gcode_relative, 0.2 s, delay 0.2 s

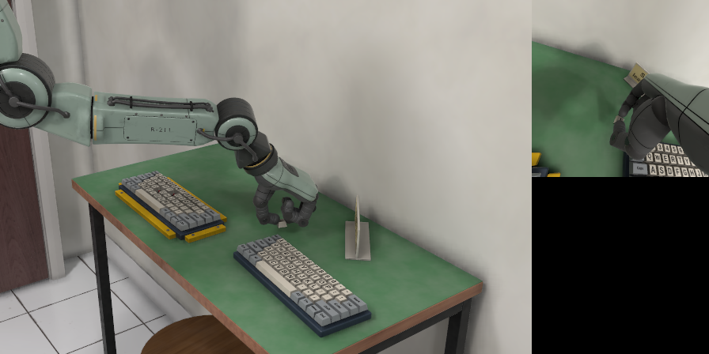R 621 132 27, -11 15 -98, 98 19 -8, 2, tips 23 40 129, 24 70 131, 8 53 79, -13 50 71. Base. Camera 506 -1043 650, 6 91 -41, 100 -7 1

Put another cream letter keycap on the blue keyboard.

G91 G1 X-8.4 Y6.9 Z2.8 A0.3 B-0.3 C8.5 S0.2
